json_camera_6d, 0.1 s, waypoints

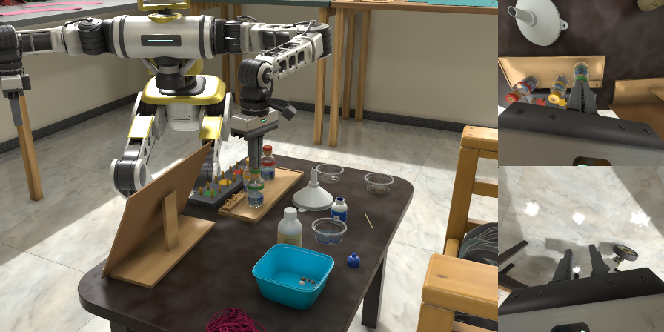R -610 -124 1352, 0 92 39, -45 -35 82, 30. L 14 -10 1197, 0 92 40, -66 30 -69, 2. Base. Camera 586, -1 -92 -39
{"right": {"position": [-0.610, -0.124, 1.352], "rotation": [-0.895, 0.176, -0.410, -0.446, -0.348, 0.825], "gripper": 0.030}, "left": {"position": [0.014, -0.010, 1.197], "rotation": [0.753, 0.260, -0.605, -0.658, 0.304, -0.689], "gripper": 0.002}, "base": [0.000, 0.000, 0.000]}

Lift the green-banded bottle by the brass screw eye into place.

{"right": {"position": [-0.609, -0.124, 1.352], "rotation": [-0.897, 0.177, -0.404, -0.441, -0.346, 0.828], "gripper": 0.030}, "left": {"position": [0.013, -0.036, 1.187], "rotation": [0.753, 0.260, -0.605, -0.658, 0.303, -0.689], "gripper": 0.000}, "base": [0.000, 0.000, 0.001]}
